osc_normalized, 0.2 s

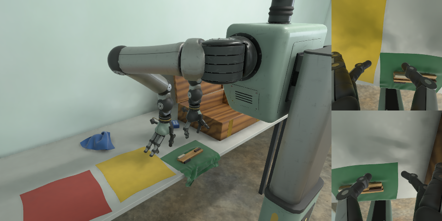R 456 -102 64, -1 -1 -100, 0 -100 1, 69, tips 0 -45 145, 23 102 129, 0 42 147, -23 101 130. L 446 114 64, -1 1 -100, 6 -100 -1, 70, tips 0 44 145, 23 -100 131, 0 -44 147, -23 -103 129. Base. Camera -280 719 684, 70 -59 -41, -64 -77 2

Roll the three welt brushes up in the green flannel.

[-0.004, -0.008, -0.019, 0.000, 0.000, 0.000, 0.08, 0.000, 0.023, 0.000, 0.000, 0.000, 0.000, 0.000, -0.013, 0.000, 0.000, 0.000, 0.000, 0.002, -0.013, -0.027, -0.004, 0.006, 0.012, 0.07, 0.000, -0.019, 0.000, 0.000, 0.000, 0.000, 0.000, 0.031, 0.000, 0.000, 0.000, 0.000, 0.000, 0.000, 0.000]
